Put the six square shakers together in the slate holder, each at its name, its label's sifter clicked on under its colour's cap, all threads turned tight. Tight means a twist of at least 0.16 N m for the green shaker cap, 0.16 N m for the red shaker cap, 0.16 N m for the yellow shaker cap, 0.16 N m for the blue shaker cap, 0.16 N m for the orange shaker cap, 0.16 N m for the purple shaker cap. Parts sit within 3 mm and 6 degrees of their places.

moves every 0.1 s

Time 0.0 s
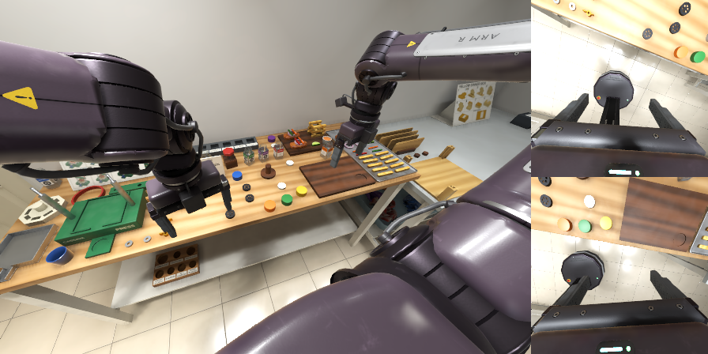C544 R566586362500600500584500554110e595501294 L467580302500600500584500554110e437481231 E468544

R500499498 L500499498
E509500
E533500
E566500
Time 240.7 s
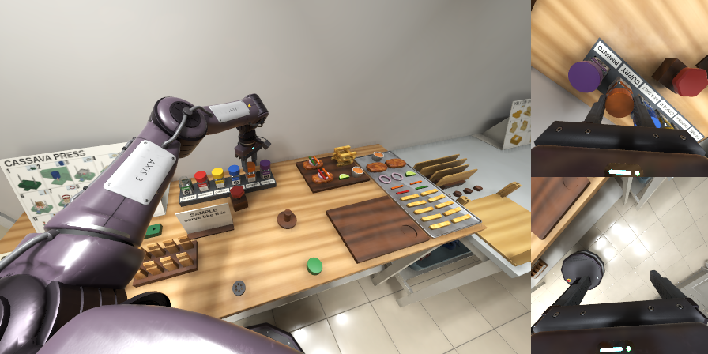C544 R646586259500600500594500466110e609501194 L483626397500600500431500428047e457539326 E520544

L498503498500557500500e505504499
L498503498500556500500e503503500
L498502498500556500500e503503500
L498502498499556500500e505505501
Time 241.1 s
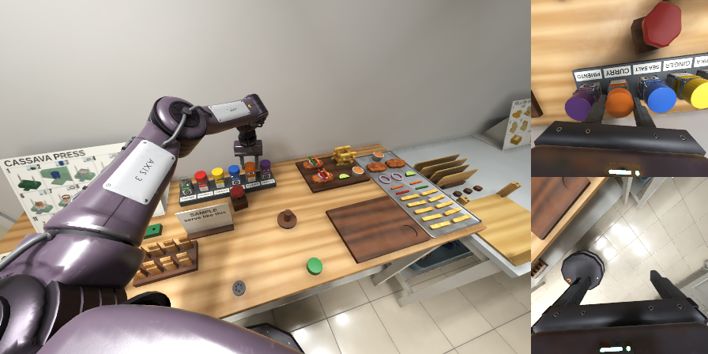C544 R646586259500600500594500466110e609501194 L483626396500600500400500504047e457538326 E520544

L498502498500557500500e505504499
L498502497500556500500e503505500
L498502497500556500500
L498502498499556500500e505504501
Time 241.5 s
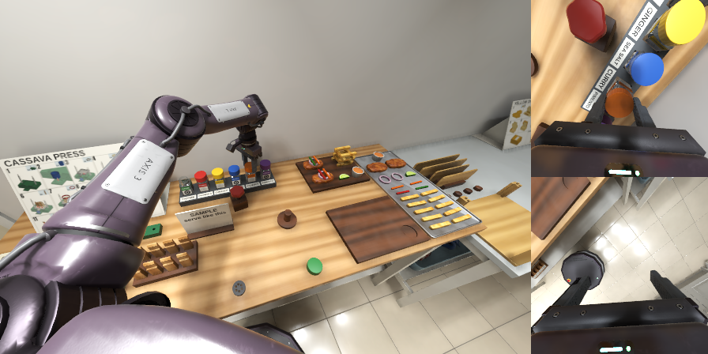C544 R646586259500600500594500466110e609501194 L483626396500600501437499577047e456538326 E520544

L498502498499557500500e506507501
L498502497500556500500e505505499
L498502497500555500500
L498501498500547500500
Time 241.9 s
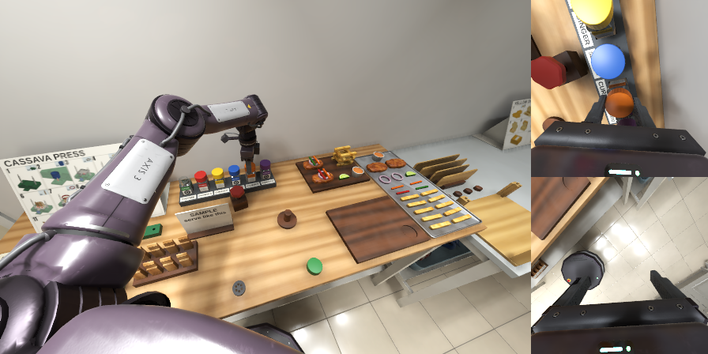C544 R646586259500600500594500466110e609501193 L483626396500600501513499599047e456538326 E520544

L498501498500536500500
L498500498500524500500
L498500498500514500500
hold
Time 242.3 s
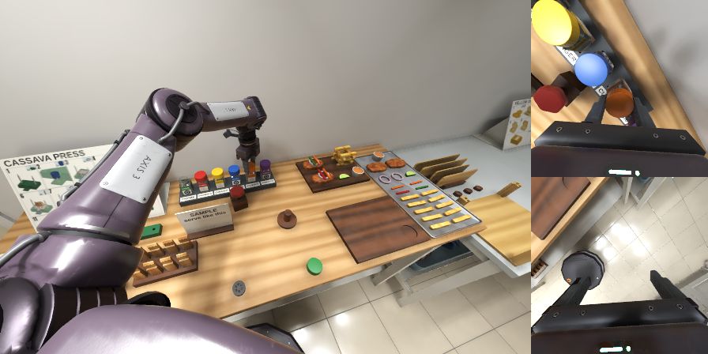C544 R646586258500600500594500466110e609501193 L483626396500600501543499590047e456535326 E520544

L498500498499502500500
hold
L499500497500500500500
hold
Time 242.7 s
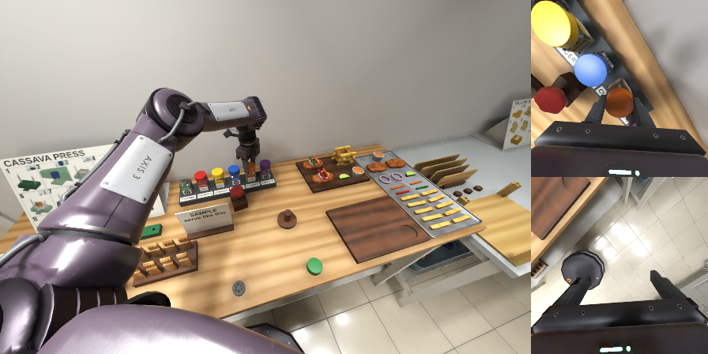C544 R646586258500600500594500466110e609501193 L483626396500600501544499590047e456535326 E520544

hold
L498500498499500500510
hold
hold
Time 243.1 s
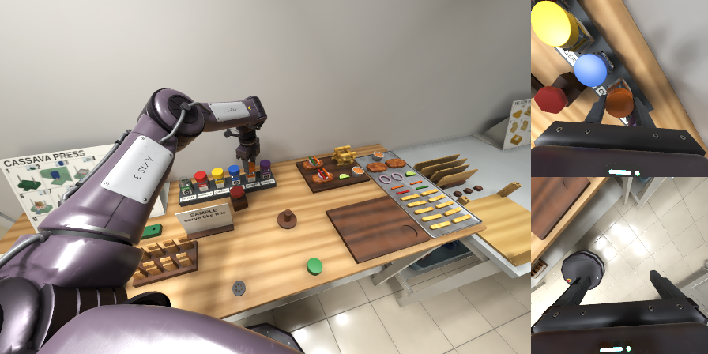C544 R646586258500600500594500466110e609501193 L483626396500600500544500590050e456535326 E520544

hold
hold
hold
L499500499500496500500
L499500499500476500500
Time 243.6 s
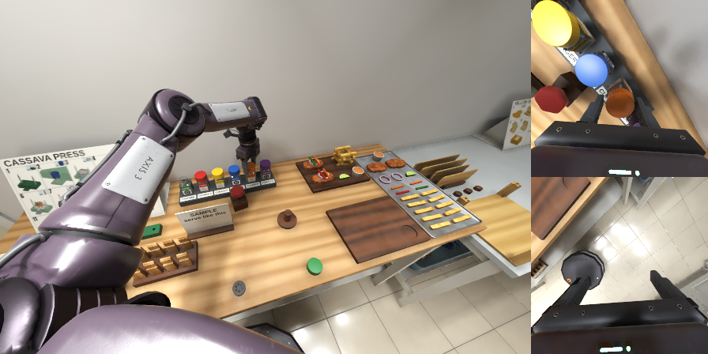C544 R646586258500600500594500466110e609501193 L483626396500600500542500591057e457535326 E520544

L499499498501454500500
L498500498500444500500
L497500498500442500500
L498500498500442500500
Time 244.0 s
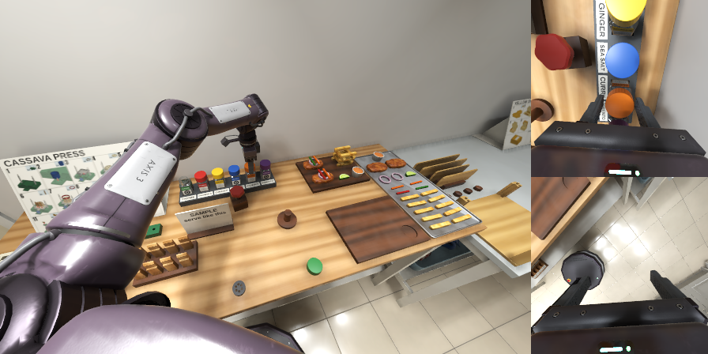C544 R646586258500600500594500466110e609501193 L483626396500600500466500594057e457540326 E520544

L498499498500442500500
L499500497500443500500e507509500
L499500497500443500500e505504500
L498499498500442500500e504501501
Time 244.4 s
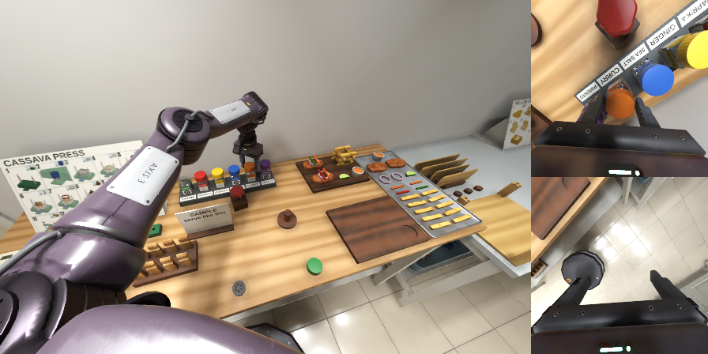C544 R646586258500600500594500466110e609501193 L483626396500600500406500534057e458543326 E520544

L498499498500442500500e506502499
L498499497500442500500e504504500
L498500497500442500500e504504499
L497500497500442501500e506502499
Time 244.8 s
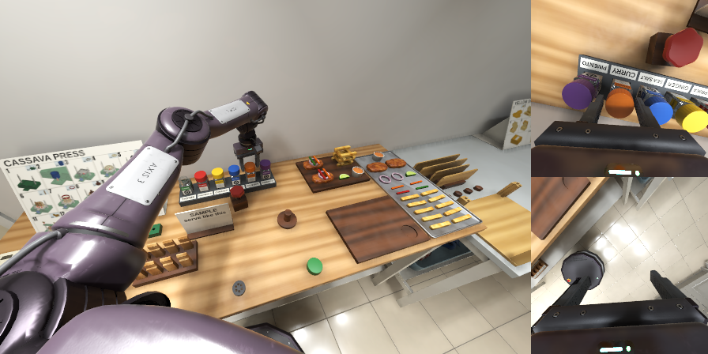C544 R646586258500600500594500466110e609501193 L483626396500600500414500449057e458543327 E520544

L498499498500443501500e507502500
L499499498500443500500e505502501
L499499497500442500500
L498499497500442500500e505504501
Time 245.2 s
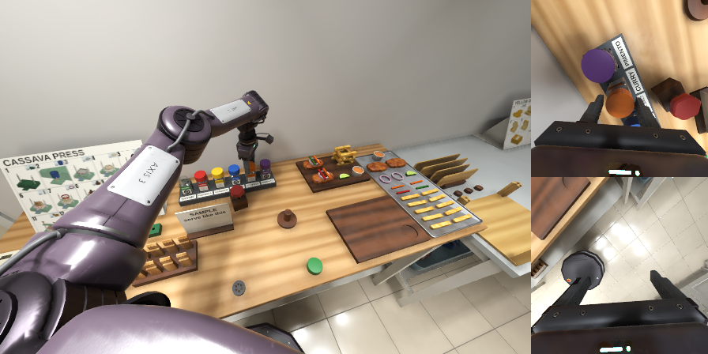C544 R646585258500600500594500466110e609501193 L483625396500600500484500401057e459543326 E520544

L498501497500442500500e502500501
L497500498500442500500e503500500
L498500497500443500500
L499499497500448500500e504503501
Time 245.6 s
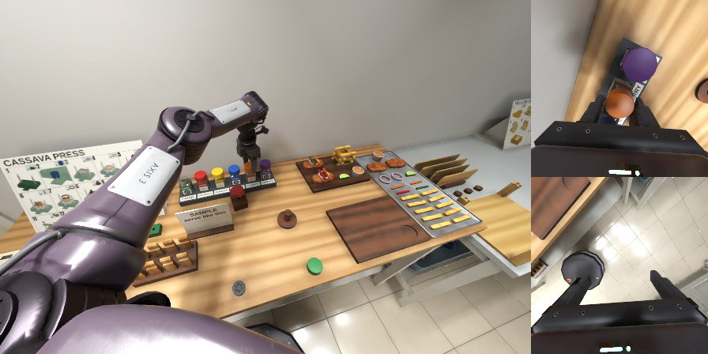C544 R646586258500600500594500466110e609501193 L483626397500600500566500425057e459544326 E520544

L498500496500457500500
L497499497500475500500
L498500497500491500500
L499500497
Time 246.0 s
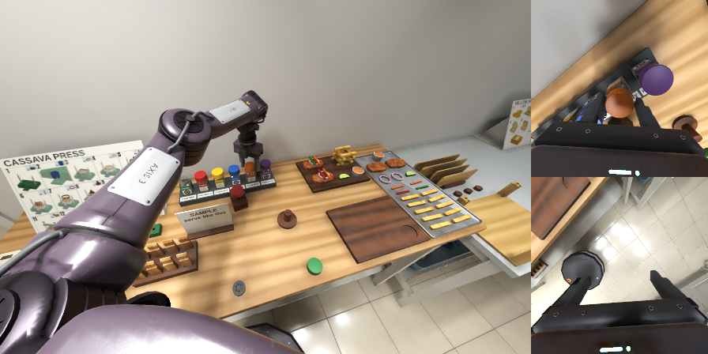C544 R646586258500600500594500466110e609501193 L483626396500600500591500458057e459544326 E520544

hold
L498500497500501500485
hold
hold
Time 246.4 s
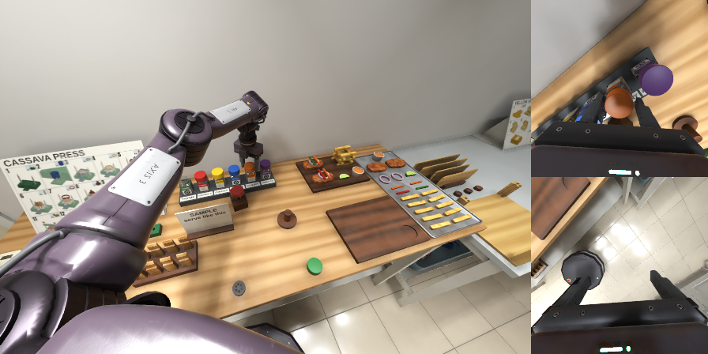C544 R646586258500600500594500466110e609501193 L483626396500600500590500457057e459544326 E520544

hold
hold
hold
L498499497500503499500e501499499
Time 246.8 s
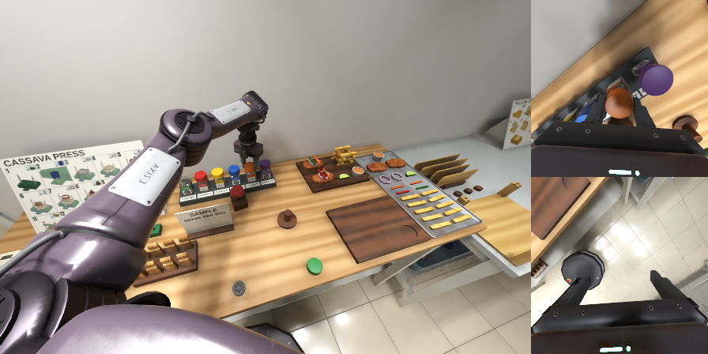C544 R646586258500600500594500466110e609501193 L483626396500600500590500457047e459544326 E520544

L498500498500523499493e500495500
L498501498500544500504
L499501497501554500500
L499501497500555500500
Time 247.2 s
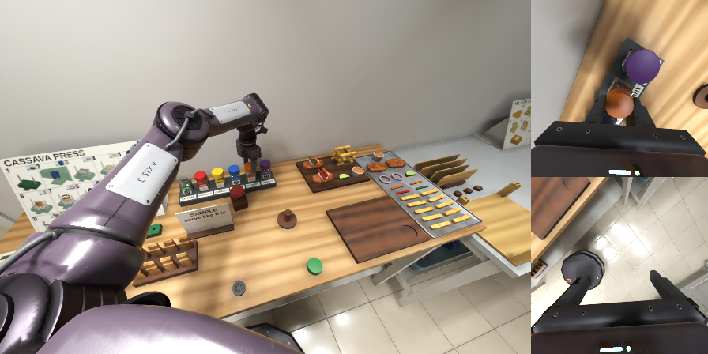C544 R646586258500600500594500466110e609501193 L483626396500600500555500416047e457540326 E520544

L498501498500555500500e504499499
L498501497500555500500e503505500
L499501497500555500500
L498501497499554500500e506504500
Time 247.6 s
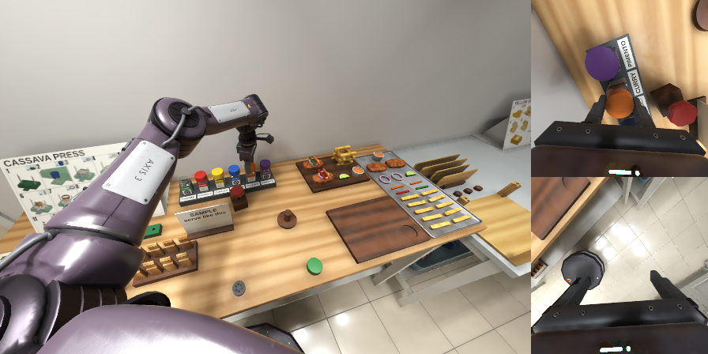C544 R646586258500600500594500466110e609501193 L483626396499600501474500403047e456538326 E520544

L498501497499555500500e507506500
L498501497499555500500e507507500
L498501497499555500500
L498501497499555500500e505505501
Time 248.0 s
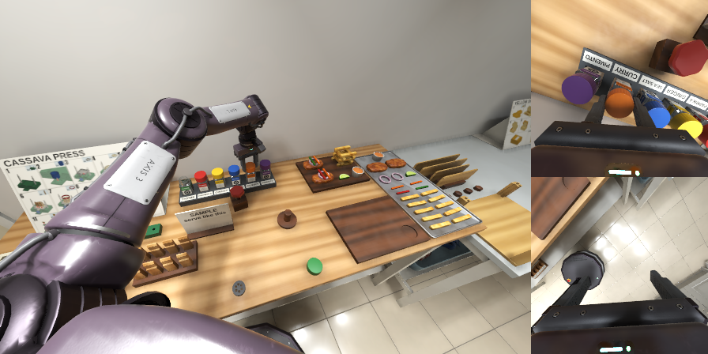C544 R646586258500600500594500466110e609501193 L483626396500600500411500454047e457538326 E520544

L498501497499555500500e505505501
L498501497499555500500e505502500
L498501497499555500500e506503500
L498501497500555500500e505504499
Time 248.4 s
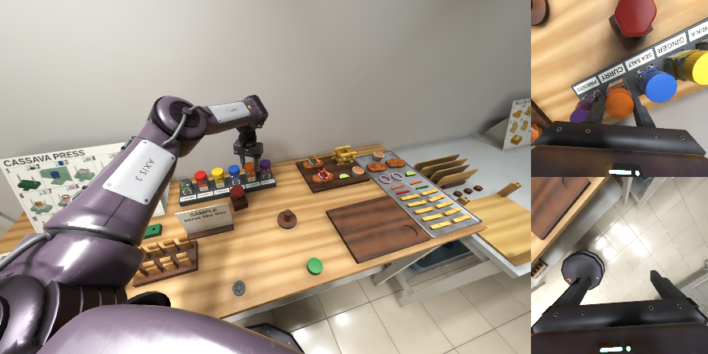C544 R646586258500600500594500466110e609501193 L483626396500600500406500535047e457538326 E520544

L498501497500555500500e505504499
L498501497499555500500e507505500
L498501498499554500500e506505501
L498501497500553500500e505504499
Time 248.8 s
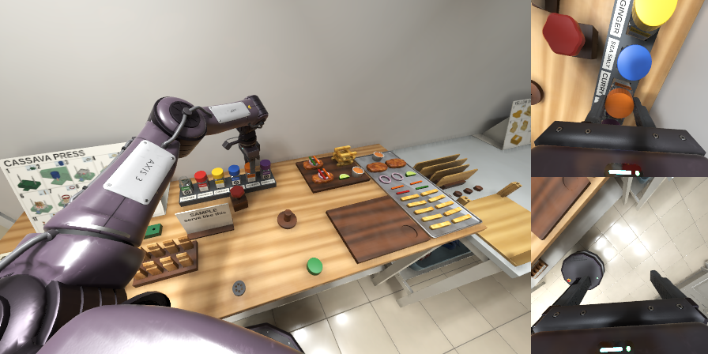C544 R646586258500600500594500466110e609501193 L483627396500600500463500593047e457539326 E520544

L498501497500546500500e504505500
L498501497500536500500
L499501498500525500500
L499501497499516500500
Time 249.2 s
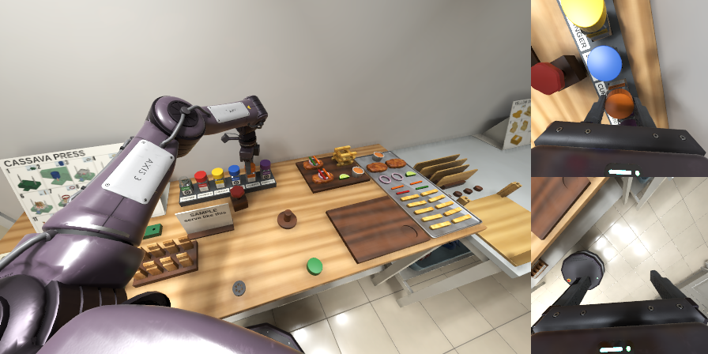C544 R646586258500600500594500466110e609501193 L483627396500600501514499599048e456538326 E520544

L499501497499508500500
L499500497500504500500
hold
hold
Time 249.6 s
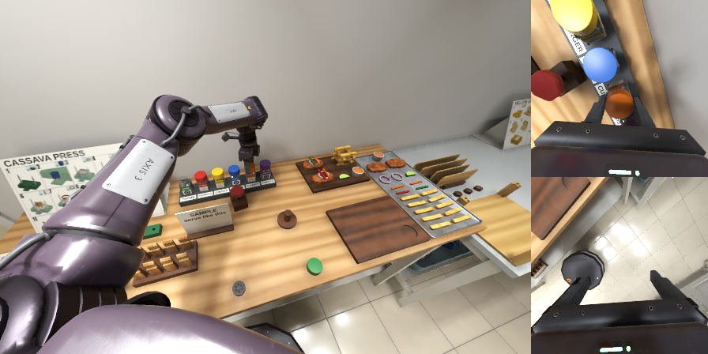C544 R646586258500600500594500466110e609501193 L483627396499600500521500598047e456538326 E520544

L499500498500518499500
L499500498499532499500
L498500498499524500500
hold
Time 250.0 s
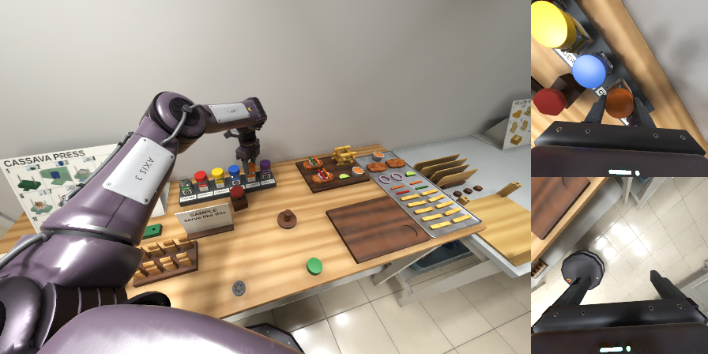C544 R646586258500600500594500466110e609501193 L483627396500600500547500588047e457536326 E520544

hold
L498500497500503500510
L498500497500503500508
hold
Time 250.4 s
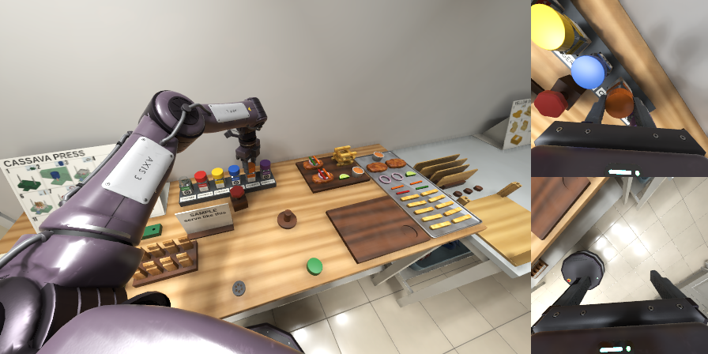C544 R646586258500600500594500466110e609501193 L483627396500600500549500587053e456536326 E520544

L498500498
L498497499
L498484499
L499467499500499500500
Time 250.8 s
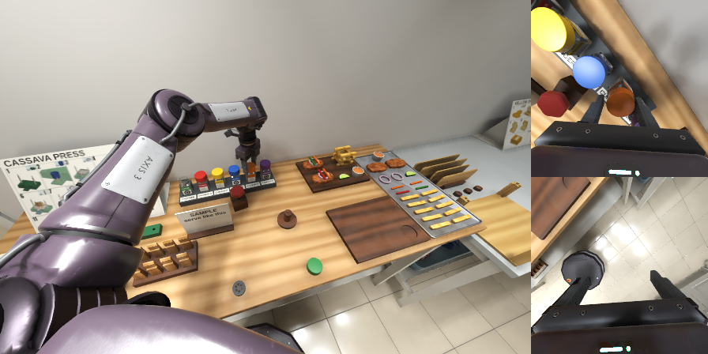C544 R646586258500600500594500466110e609501193 L483625396500600500550500587055e456534325 E520544

L499450496500494500500
L498440491501488500500
L497441478501479501500
L496452463500472502500
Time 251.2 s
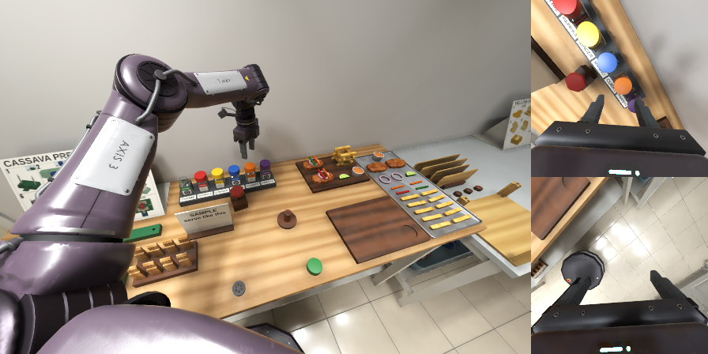C544 R646586258500600500594500466110e609501193 L483601392499600501533499594055e452520321 E520544

L495475451499469503500
L495496443499468503500
L496512440500466502500e462493490
L496521438499463502500e469495490
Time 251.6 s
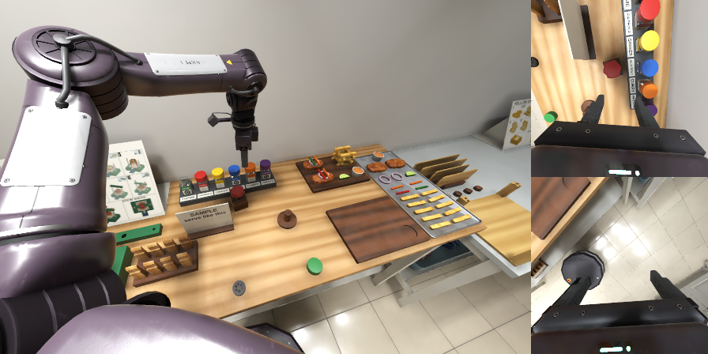C544 R646586259500600500594500466110e610501194 L482596369495600500485499599055e434513316 E520544

L496525435498461503500e474504494
L497526436498460503500e478506496
L497527436498459502500e480510498
L497526437497459502500e480515500
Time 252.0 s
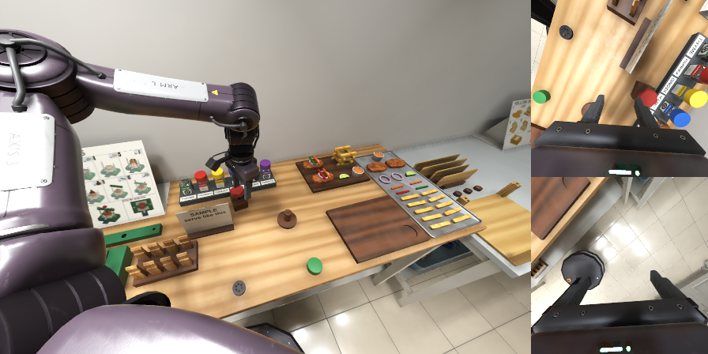C544 R646586259500600500594500466110e609501194 L481607341493600494432499573055e422515314 E520544

L497526437497460501500e482520501
L498526437497461501500e482520501
L498526437497461501500e485521501
L498527438497463500500e486527502
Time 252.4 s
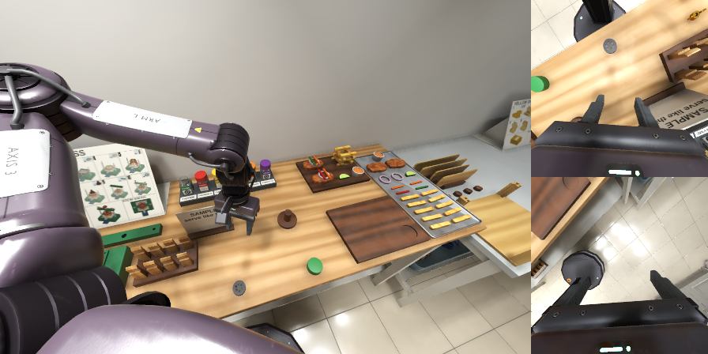C544 R646586259500600500594500466110e610501194 L481619314497599487402500522055e415523314 E520544

L498530441497466500500e490527504
L499532446497468500500
L499533457498473499500
L499532469498480499500e499530505
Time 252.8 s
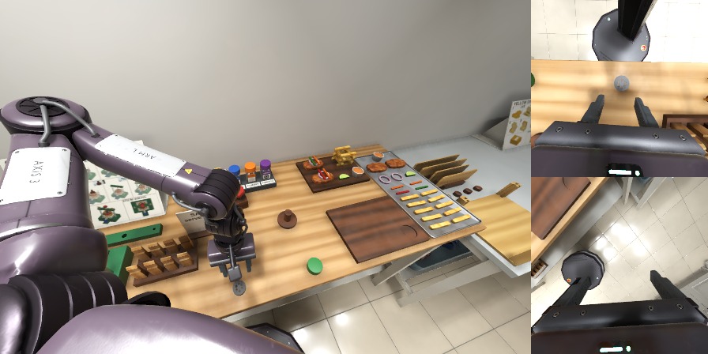C544 R646586259500600500594500466110e610501194 L481633291504599484403500475055e412535316 E520544

L499527481499488500500e501528505
L499520492500495500500e503517504
L499510498
L499503499
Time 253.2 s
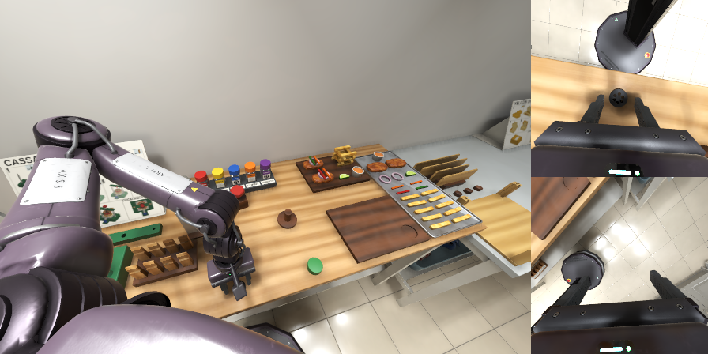C544 R646585259500600500594500466110e610501194 L481642286506598483406500465055e413543318 E520544

hold
hold
hold
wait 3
L500499501
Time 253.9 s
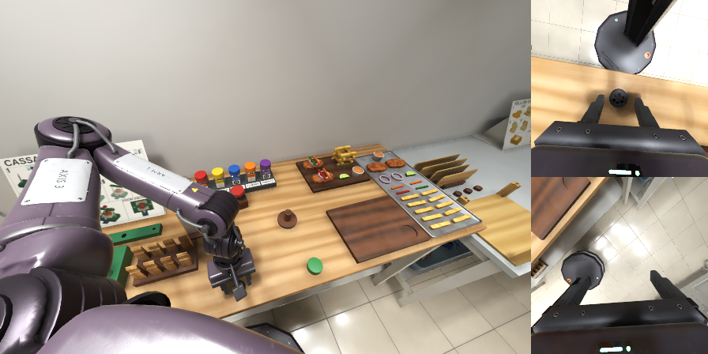C544 R646586259500600500594500466110e610501194 L481642286506598483406500465055e413543318 E520544

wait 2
L499500500
hold
L499501499
L499509499
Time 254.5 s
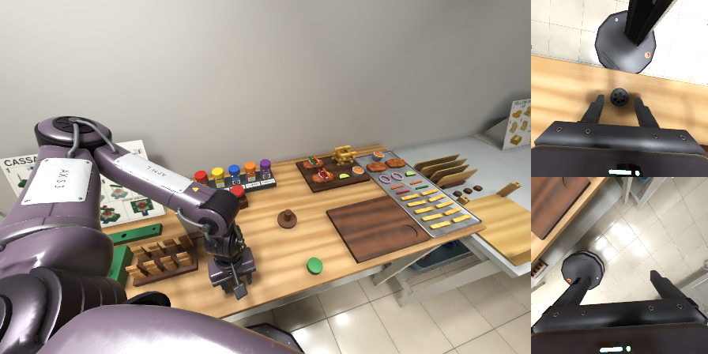C544 R646586259500600500594500466110e610501194 L481642286506598483406500465055e413543318 E520544

L499516499e502514502
L499516499e500517501
L499512499e499513501
L499506499
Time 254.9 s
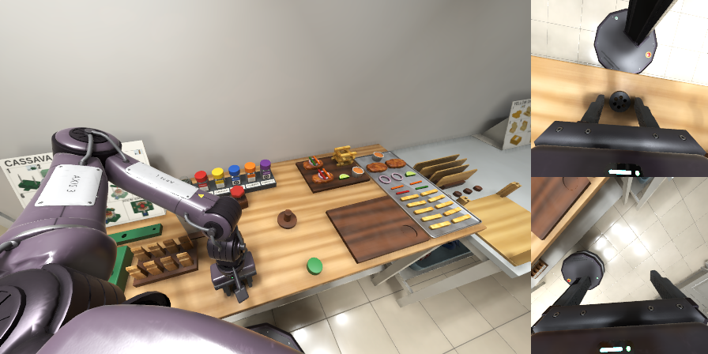C544 R646586259500600500594500466110e610501194 L481649286506598483406500465055e413549318 E520544

L499502499
hold
hold
L499499499500500500466
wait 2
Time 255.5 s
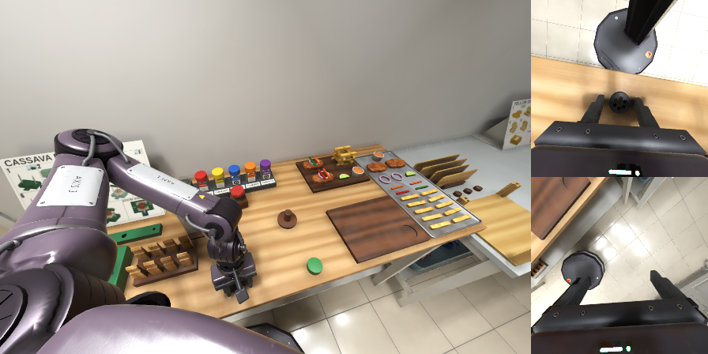C544 R646586259500600500594500466110e610501194 L481649286506598483406500465054e414550319 E520544

hold
L498500500
hold
L498498501500499500500
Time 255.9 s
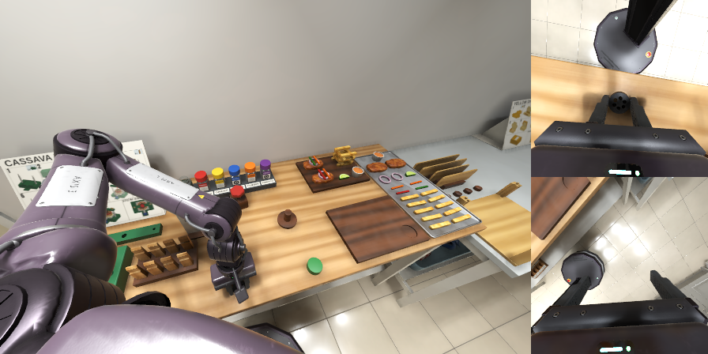C544 R646586259500600500594500466110e610501194 L481649286506598483406500465038e413550319 E520544

L496487506499497499500
L492475514498495499500
L485465526497491498500
L480460536496487498500
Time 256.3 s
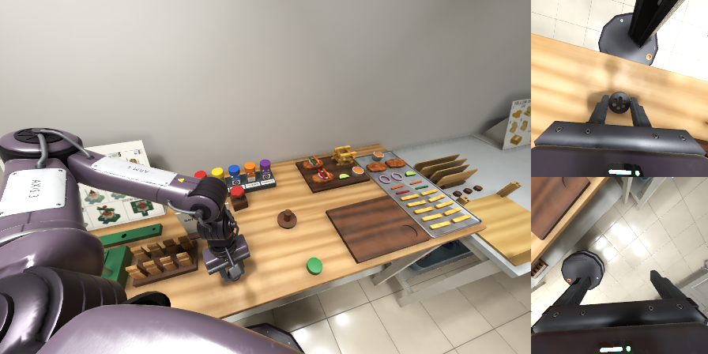C544 R646586259500600500594500466110e609501194 L477637295510598481411500455038e403545311 E520544

L478458541495485497500
L478459543495484497500
L478459544495484497500
L478460543495485497500
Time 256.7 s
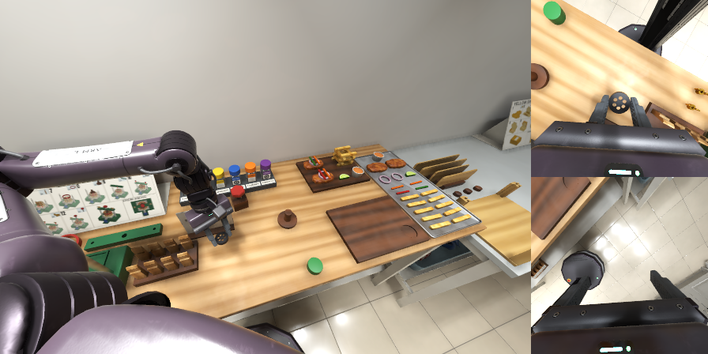C544 R647586259500600500594500466110e610501194 L467619314520595477424501435038e389543297 E520544

L480465537496487497500
L483471532497488498500e497490495
L483475531498488498500e501483497
L476480539500483499500e500482495
